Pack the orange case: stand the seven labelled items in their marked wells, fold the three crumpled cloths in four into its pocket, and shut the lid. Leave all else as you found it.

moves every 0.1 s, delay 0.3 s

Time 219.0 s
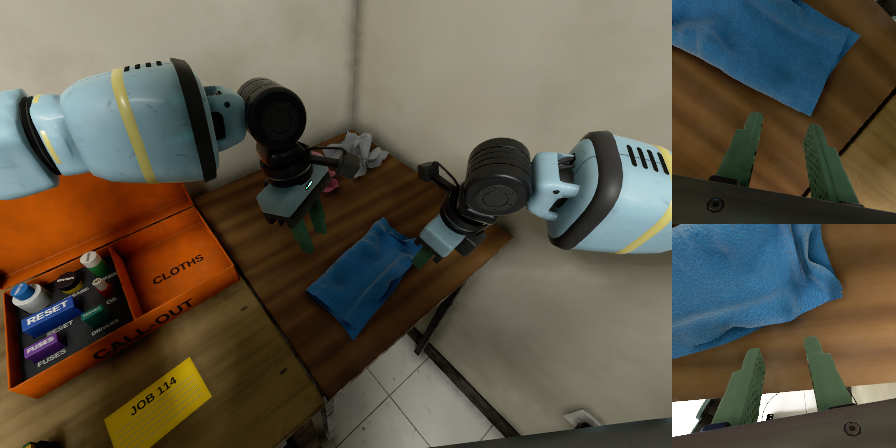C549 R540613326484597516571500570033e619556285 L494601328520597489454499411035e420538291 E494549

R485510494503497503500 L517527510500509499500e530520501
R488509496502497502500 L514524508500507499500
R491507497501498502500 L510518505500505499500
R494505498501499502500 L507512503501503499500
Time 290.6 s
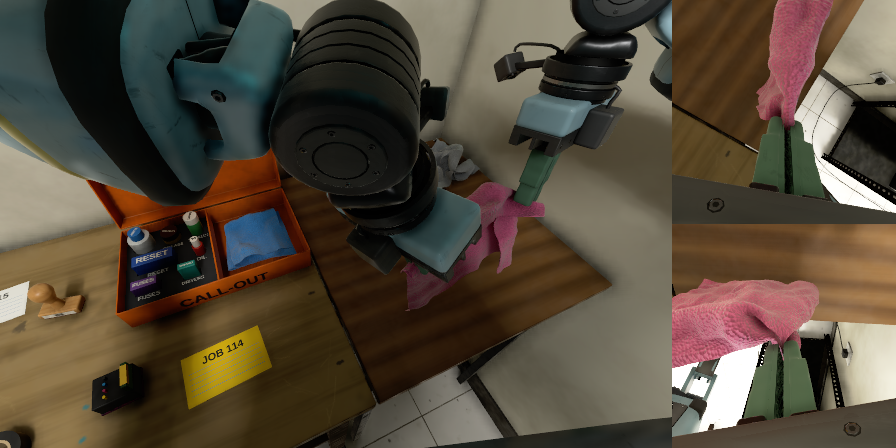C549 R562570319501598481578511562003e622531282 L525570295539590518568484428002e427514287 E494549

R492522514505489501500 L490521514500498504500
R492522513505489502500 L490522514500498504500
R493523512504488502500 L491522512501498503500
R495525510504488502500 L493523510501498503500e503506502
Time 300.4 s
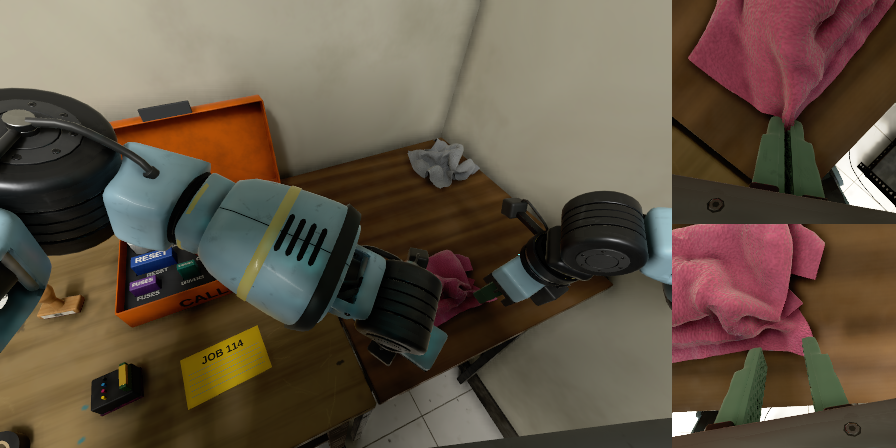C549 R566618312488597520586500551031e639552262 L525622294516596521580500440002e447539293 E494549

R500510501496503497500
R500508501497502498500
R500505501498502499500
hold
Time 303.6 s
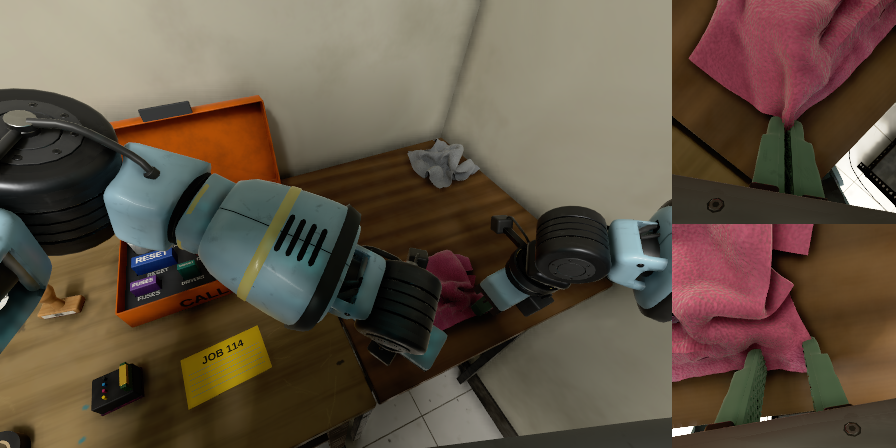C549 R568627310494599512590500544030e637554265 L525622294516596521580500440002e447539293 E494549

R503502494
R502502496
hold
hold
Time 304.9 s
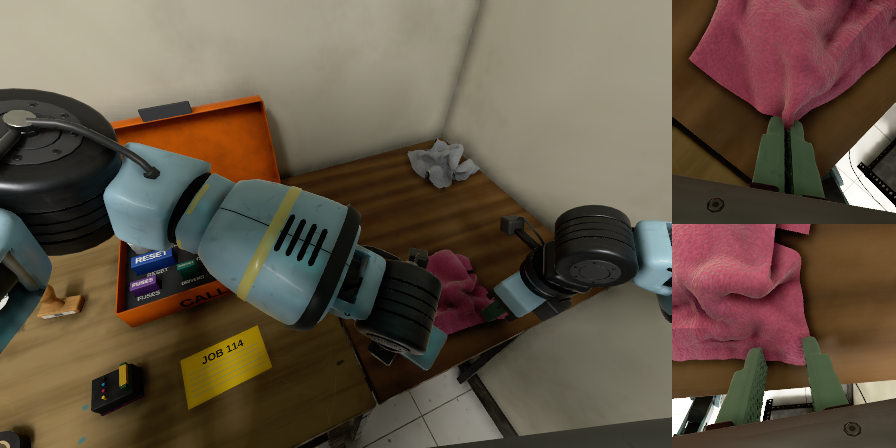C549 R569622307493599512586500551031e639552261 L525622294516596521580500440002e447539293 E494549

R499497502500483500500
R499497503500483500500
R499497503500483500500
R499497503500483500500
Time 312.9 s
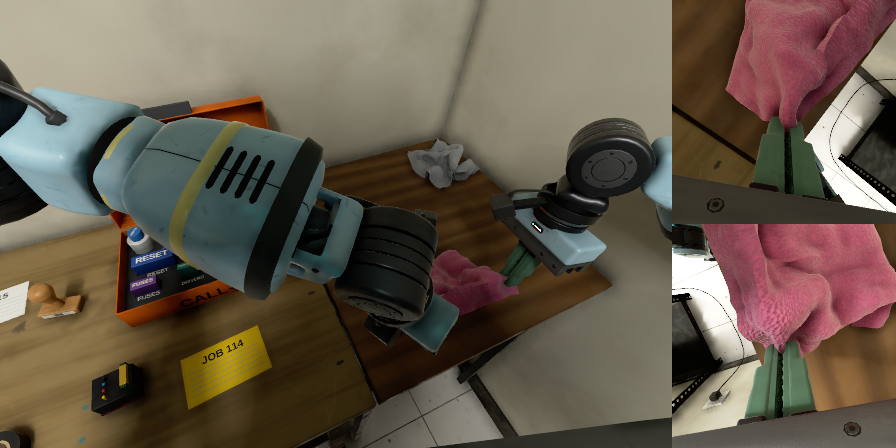C549 R569603310488599487473509596002e636547268 L527601292529594518574490434002e438529292 E494549

R502471498497500500500 L503473494499502495500
R502472498496500499500 L504472494498502495500
R502472497496500499500 L505471494498503495500
R502472497496500500500 L505471494499503495500e494489496
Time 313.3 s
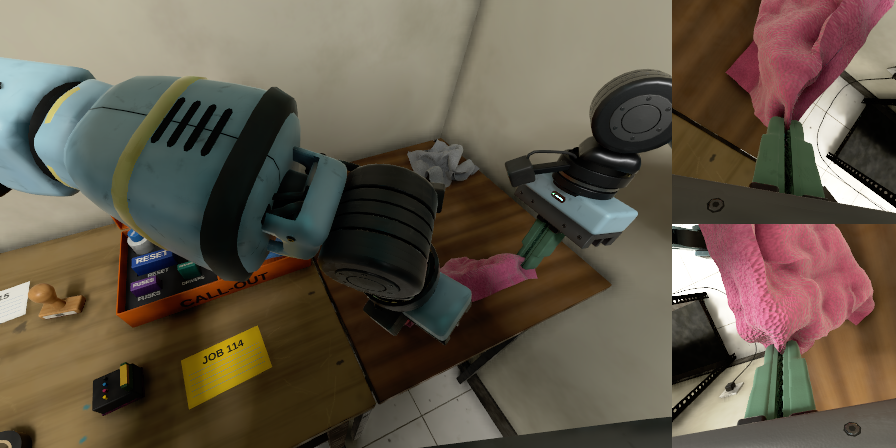C549 R570591309489598482474514595002e635543269 L528590290536592517571485431002e433525291 E494549

R503472497496501500500e498489502 L504472494499502495500
R503474498497501500500 L503475495498502496500
R502477499497500500500 L503478496499502496500
R501485498 L503484497499501497500
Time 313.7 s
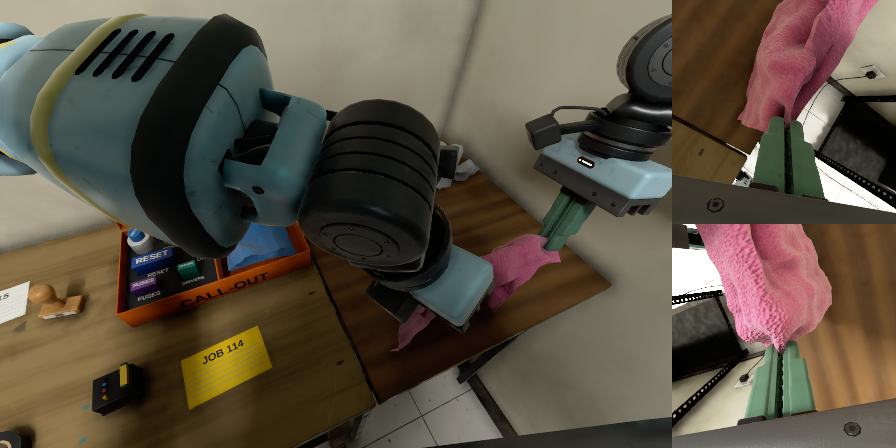C549 R571578308490597477474520594002e634539270 L530577287543589513567478429002e430521290 E494549

R501489499498500500500 L502488498
R500494499 L501494499500500499500
R500498500
hold
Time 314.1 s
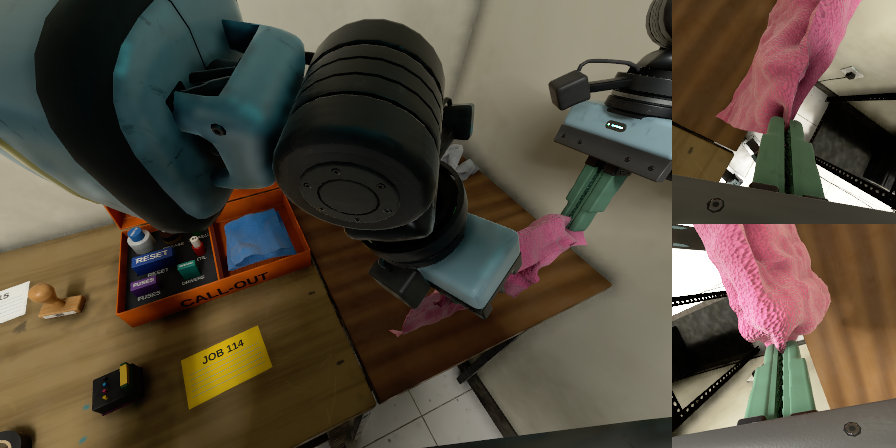C549 R572568307490596473474524594002e633536271 L531568286548587511564473428002e429519289 E494549

L500500500
hold
hold
hold
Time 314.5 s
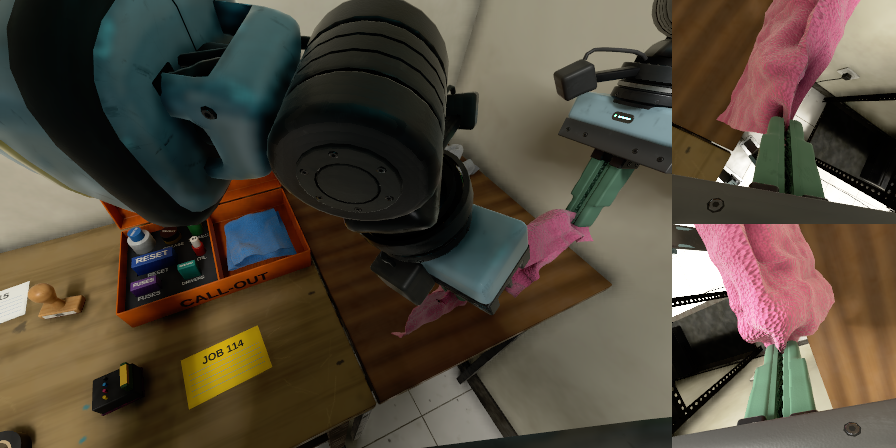C549 R572567307490595472474525593002e633535271 L531566285549586511563473428002e428518289 E494549

hold
hold
hold
hold
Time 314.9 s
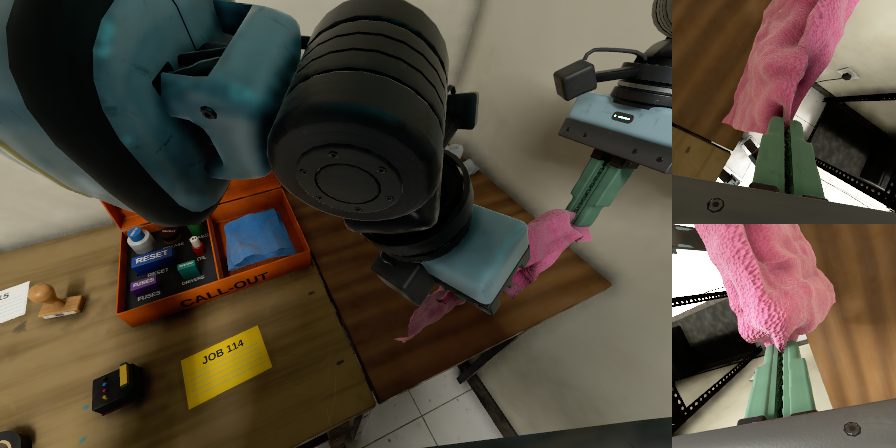C549 R572567307490595472474525593002e633535271 L531566285549586511564473428002e428518289 E494549

hold
hold
hold
hold
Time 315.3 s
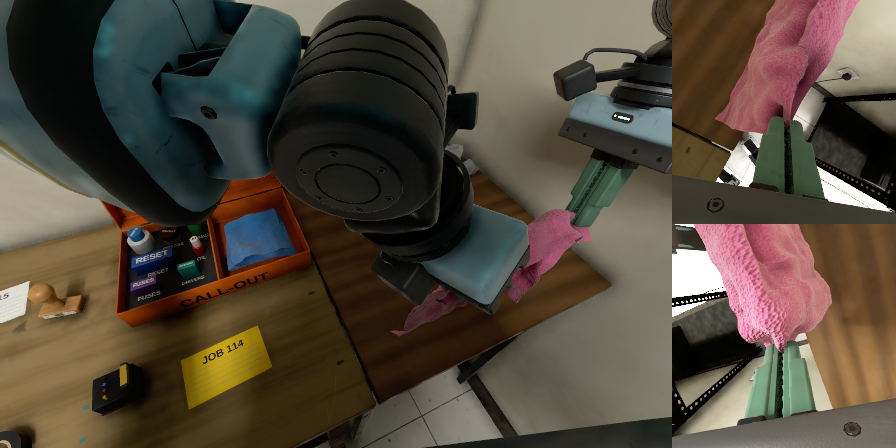C549 R572567307490595472474525593002e633535271 L531566285549586511564473428002e428518289 E494549

hold
hold
hold
hold
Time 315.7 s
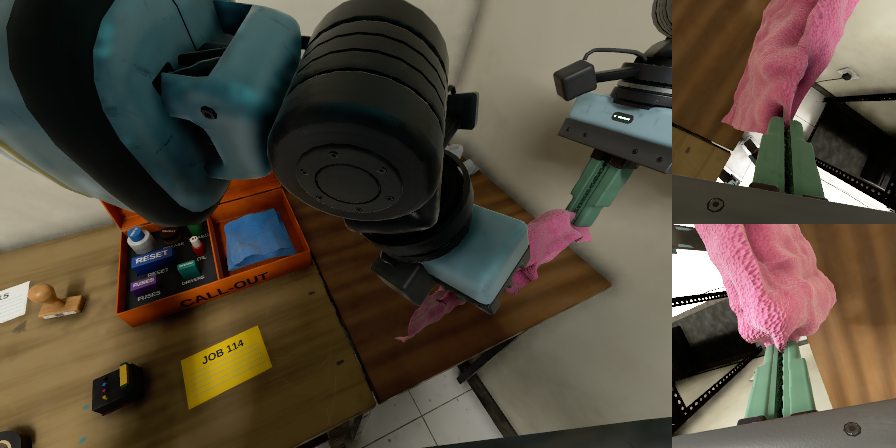C549 R572567307490595472474525593002e633535271 L531566285549586511564473428002e428518289 E494549

hold
hold
hold
hold
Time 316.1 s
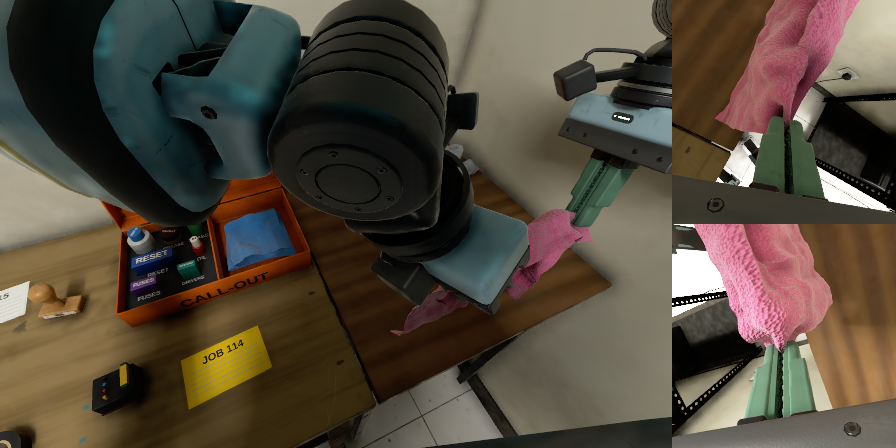C549 R572567307490595472474525593002e633535271 L531566285549586511564473428002e428518289 E494549

hold
hold
hold
hold
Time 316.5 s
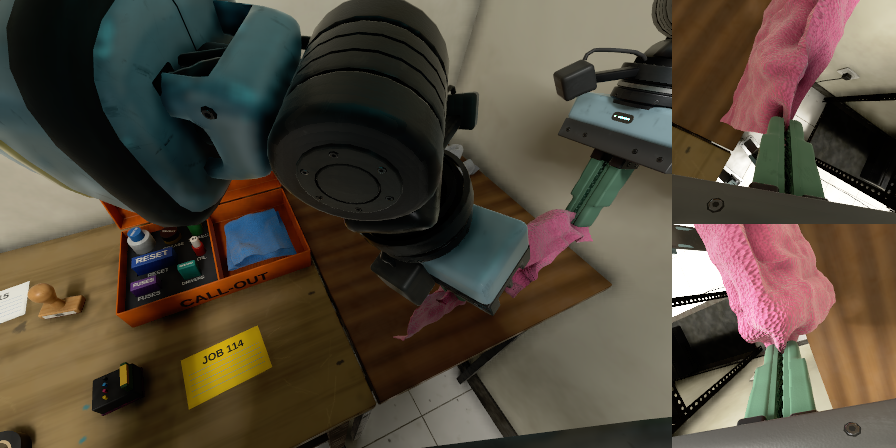C549 R572567307490595472474525593002e633535271 L531566285549586511564473428002e428518289 E494549

hold
hold
hold
hold
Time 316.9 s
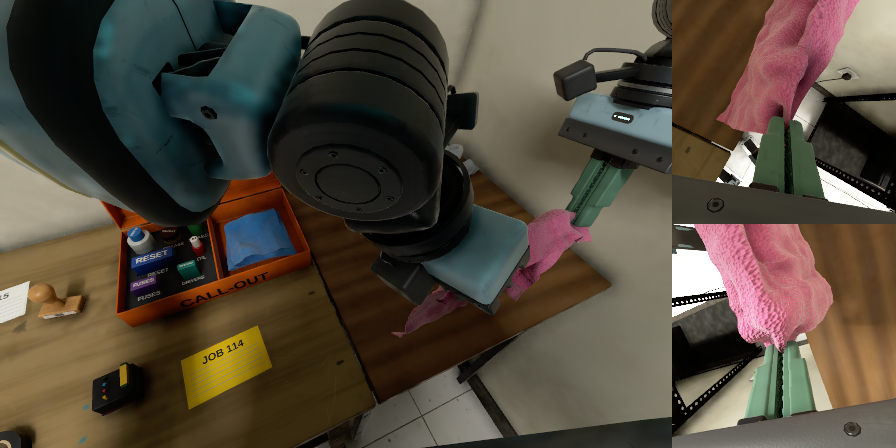C549 R572567307490595472474525593002e633535271 L531566285549586511564473428002e428518289 E494549

hold
hold
hold
hold
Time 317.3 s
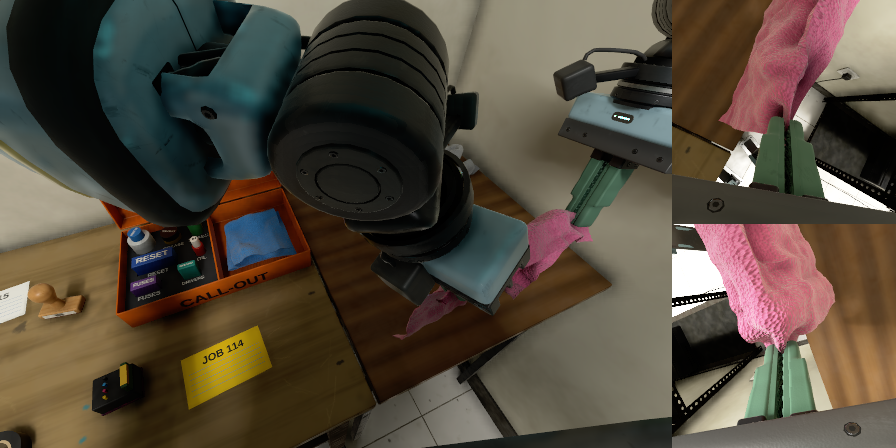C549 R572567307490595472474525593002e633535271 L531566285549586511564473428002e428518289 E494549

R503502496 L503502495499501499500
R507504490499501500500 L506505489498501498500
R511506484499502500500 L510507483498501496500
R513508481499503500500 L513508479498502495500
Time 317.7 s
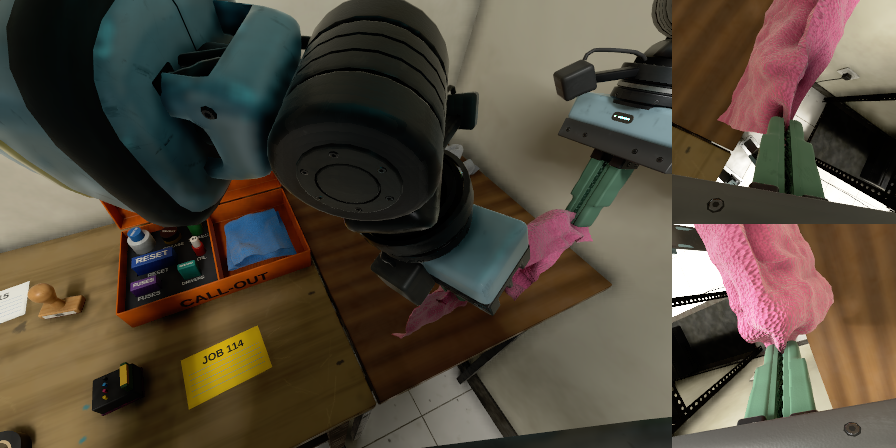C549 R572567307490595472474525593002e633535271 L532566285549586511563473428002e428518289 E494549

R514508479498503499500 L514509477498502495500
R515509479498502499500 L513510477498502496500
R514512480498501500500 L512513479498502496500e512505502
R512515482498501500500 L511516481498502496500
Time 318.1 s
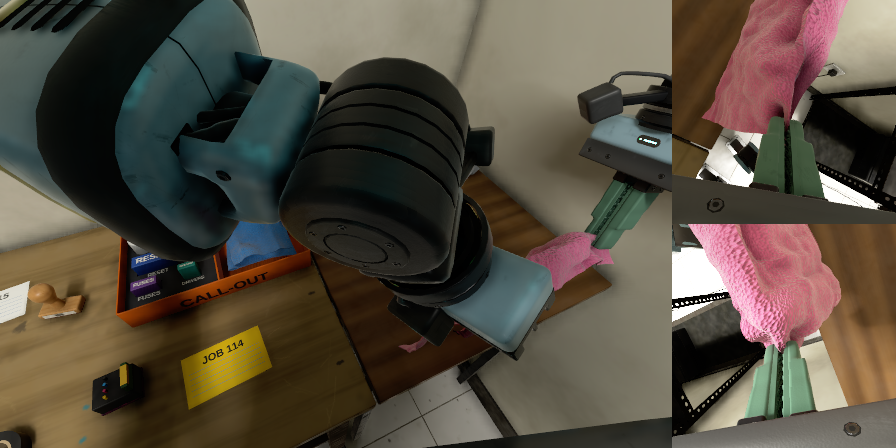C549 R577570300489595471478526594002e637537265 L536569278554584507560467427002e431521290 E494549

R509519487498501499500 L508520485498502497500
R506523492498501499500 L505523491499502497500
R503527496 L503526496499502498500
R501527498499500500500 L501527498499502499500
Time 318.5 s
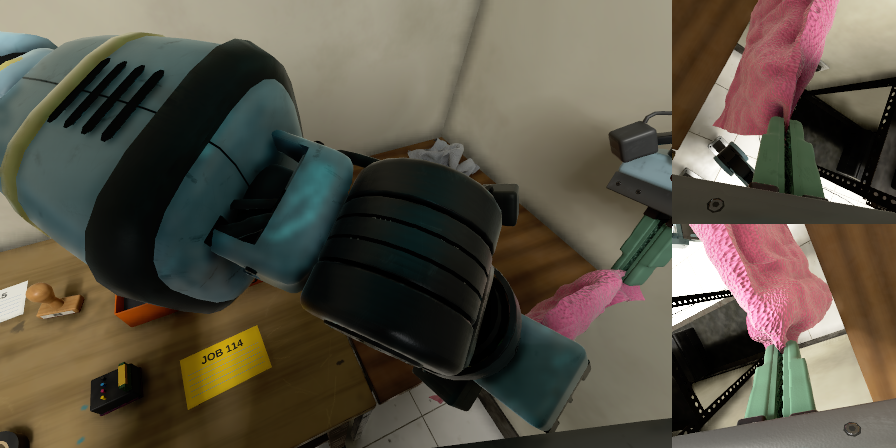C549 R582575292489594469480529594002e642540256 L541575268559581503556462427002e436523291 E494549

R501527499499499500500e501503498 L500527499499502499500
R501527500499499500500e500502500 L500527499
R501527500 L501527499499502500500
R500527499499499499500 L501527499
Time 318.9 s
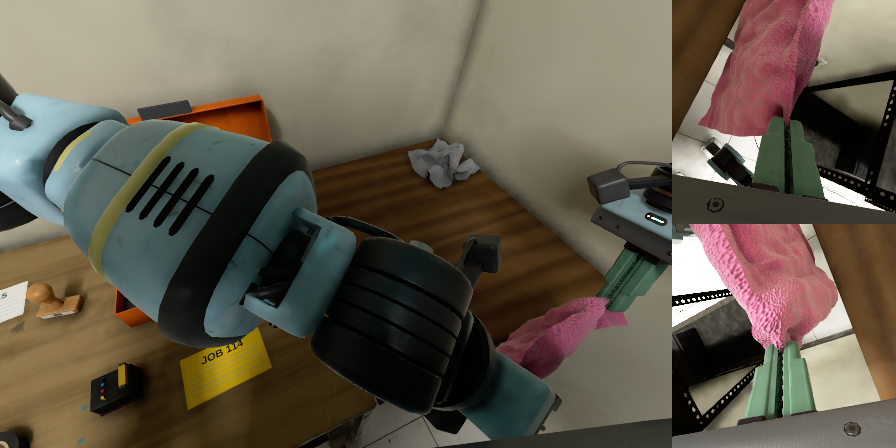C549 R584587290489594467480531593002e643543253 L542586267561579500553459426002e437531293 E494549

R500526500 L500527500500501500500e501515501
R500526502500498500500 L498527500501501501500
R498526505501497501500 L497526504502501502500
R495525508502497500500 L496525507502501502500
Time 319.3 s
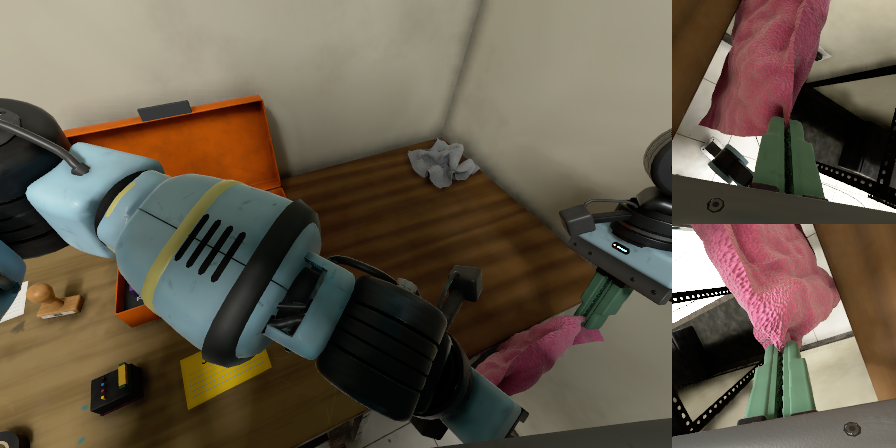C549 R584598290490593465479533592002e643544253 L543598266561579498551458425002e438540293 E494549

R492521514502497500500 L493521511502500502500
R489517518502496501500 L491517514503500503500
R488515520503495501500 L490515516504500504500
R488514520504495501500 L489514517504499505500e498496500
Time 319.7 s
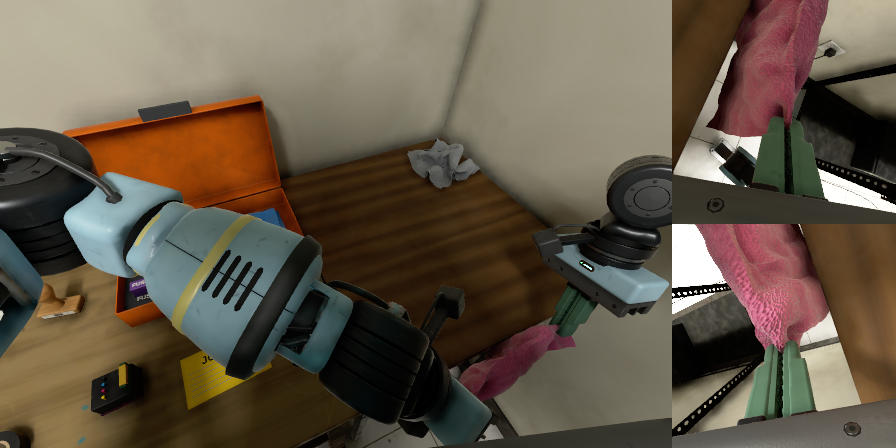C549 R582610293491594466475531592002e642547256 L541610269559580499551461423002e439546294 E494549

R487512521504495502500 L488513517504498505500e499494500
R486510522504495502500 L488511518504498505500
R485508522504495502500e487501519 L487508518504498505500
R485505522504495502500 L486505519504498505500
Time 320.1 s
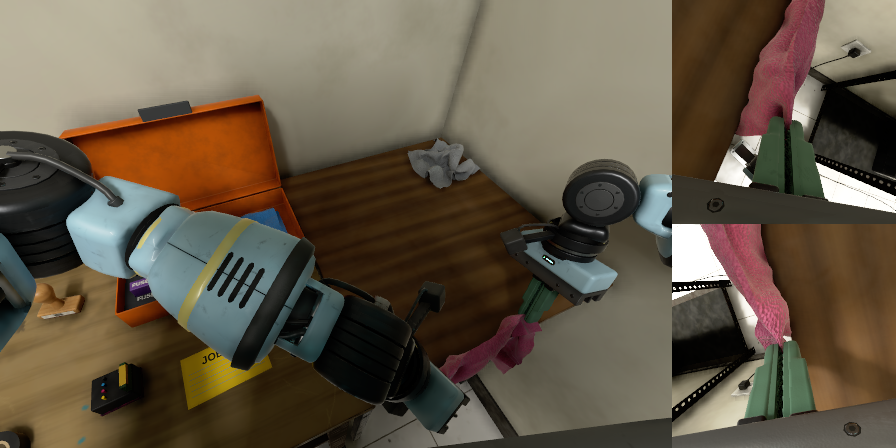C549 R577616301492595469468527591002e638550264 L537616276554584504554469422002e437547293 E494549

R484503523504495502500 L486503519504498505500
R483501523504495502500 L485502519504498505500
R483500523504496502500 L485501519503498506500
R483501522503496502500 L485500519503498505500
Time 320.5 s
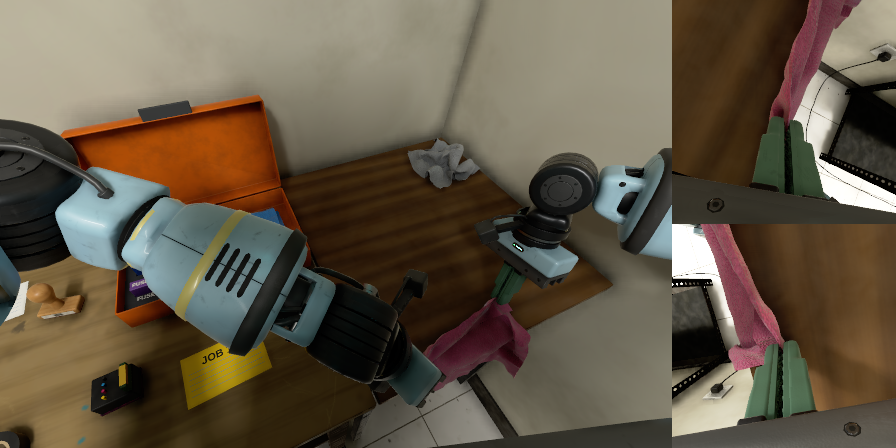C549 R570619311491596474460521589002e632551272 L531619284548587511558478422002e435544293 E494549

R484501522503496502500 L486500519503498505500
R483500522503496503500 L485501519503498505500e496490499
R483500523503496502500 L484501520502498504500e493490499
R484500522503497502500e483500515 L484500520502498503500e491492499
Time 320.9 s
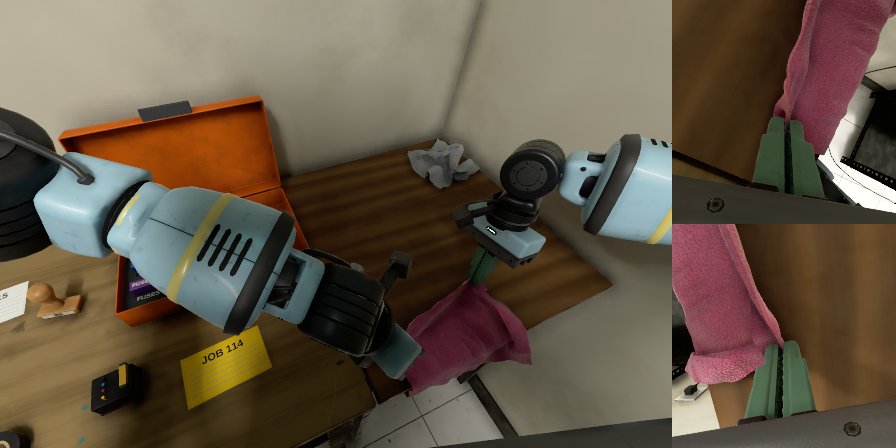C549 R562620320490597477454516587002e626552280 L525620292541590517562486423002e433541293 E494549

R484500522503497502500e483499514 L484500521502499504500
R483498523503498502500 L483499522502499504500
R483500522503498501500 L483500521501499503500
R483500522 L483499522501500502500
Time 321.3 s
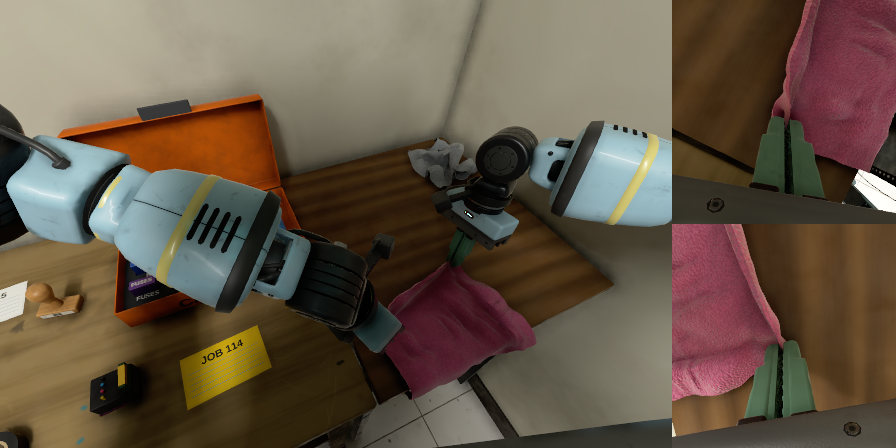C549 R555619330487597481449510585002e618553286 L518619301536591521565492424002e430537293 E494549

R483499523502499501500 L483499522501500502500
R484499522502499501500 L483500521501500503500
R486499520502499501500 L484500519
R487499517502499501500 L486500517501500502500e494496498
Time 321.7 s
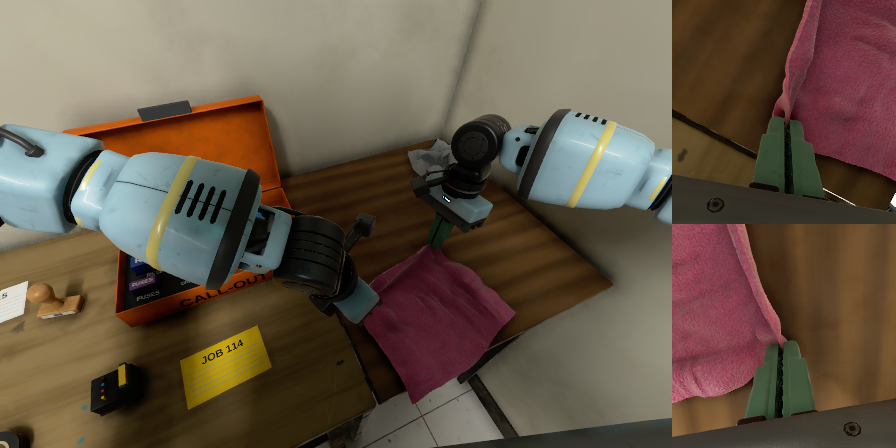C549 R547619340486598483447507584002e610554293 L511619310532592523565496424002e426535292 E494549

R490500513 L490500512e498497499
R494500509 L493499509e498496499
R497500505501500500500 L496500504500500501500e499500500
R499499502 Le500500500
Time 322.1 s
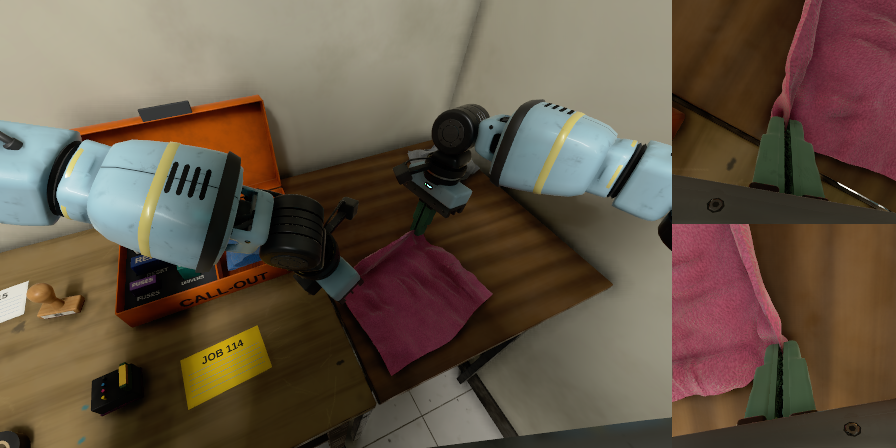C549 R541619348485598485445504584002e601555297 L505619318529593524565499424002e422534291 E494549

hold
hold
hold
hold
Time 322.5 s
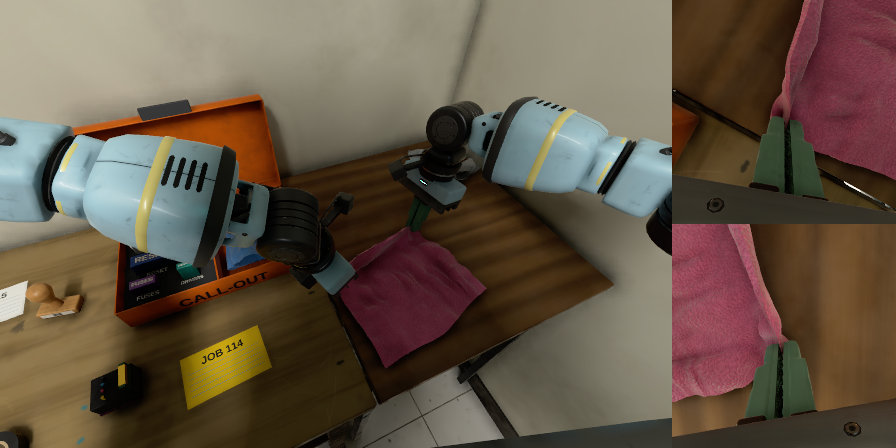C549 R540619349485598486445503584002e599555298 L503619320528593524565500424002e421534291 E494549

R499499502 L499499501
R497498504500499501500 L498499503500499500500
R495498507501498501500 L496498505
R494498509 L496498506500499500500
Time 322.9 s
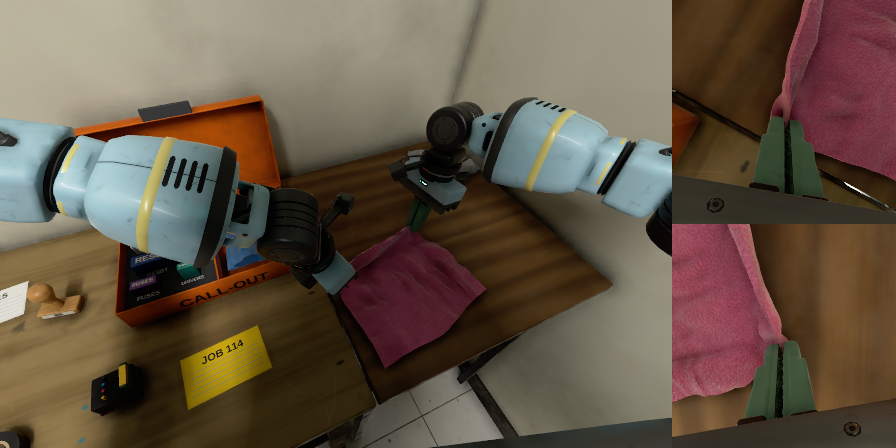C549 R540619349485598486445503584002e599555298 L503619320528593524565500424002e421534291 E494549

R493498510501498500500 L496497506500499500500
R493497510501498501500 L495498506500499500500
R493497510501498501500 L495498507500499500500
R493498509501498500500 L495497507500498501500
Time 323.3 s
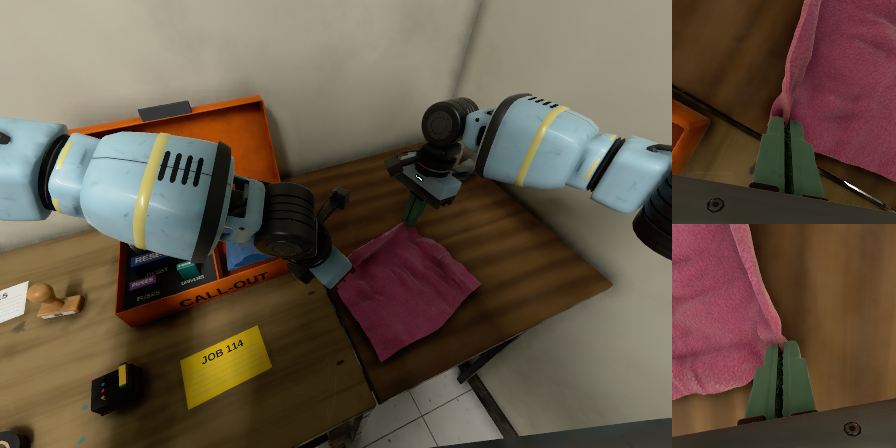C549 R538618352484598486444502583002e596555300 L502618322528593525567500425002e420534290 E494549

R494498509501498500500 L496497506
R495498508501498500500 L496498505500499500500
R496499506 L497499504
R497499504 L498499502
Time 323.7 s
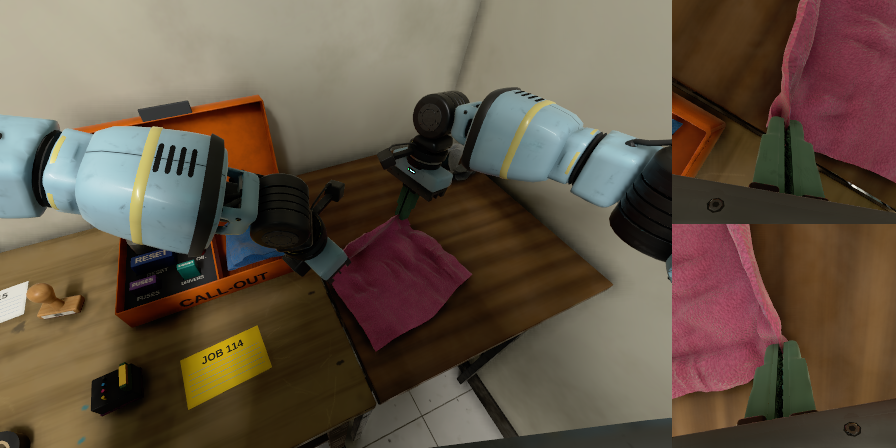C549 R534617356484598487441501581002e590555301 L500617325527593525568500427002e419533290 E494549

R499499502501500501500
L500500500
hold
hold
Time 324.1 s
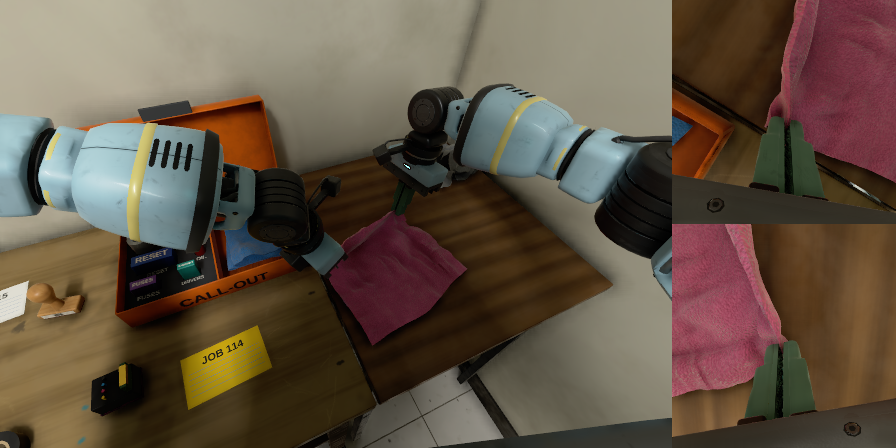C549 R533617359484598487440500580002e587555302 L499617327528593526569500427002e418533290 E494549

hold
R502498498e502495501 L501498498500498501500
R504495496500500499500 L503495496499496501500
R507492494 L505492494498494502500
R508491491 L507490493498493502500
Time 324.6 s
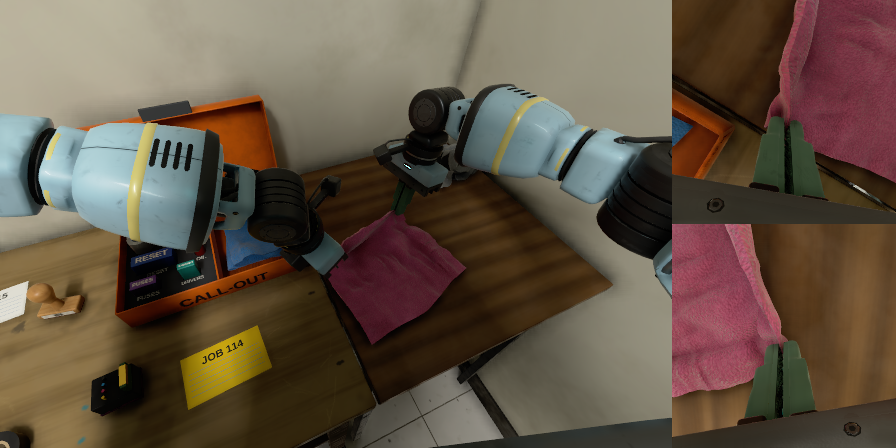C549 R533617359483598488440499580002e587555302 L499617327528593526568500427002e418533290 E494549

R509489490500499499500 L508490492498492502500
R510490490 L508491491497492502500e513489501
R510493489500500499500 L509493491497492502500
R511497488 L510496490498492502500
